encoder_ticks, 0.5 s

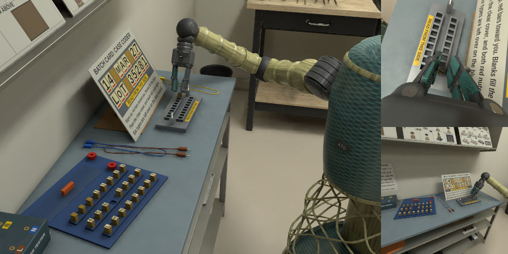R joints 142 119 69 119 102 98 -34, 438 -630 80, 38 37 -85, 69 -72 0, 23. Torso joints 450. Base. Camera 1295 830 939, -45 -72 -52, -85 53 1
3665,3399,2830,3403,3208,3162,1665,23,450,0,0,2048

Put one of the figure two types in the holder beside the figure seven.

3674,3295,2777,3408,3221,3082,1762,26,450,0,0,2048
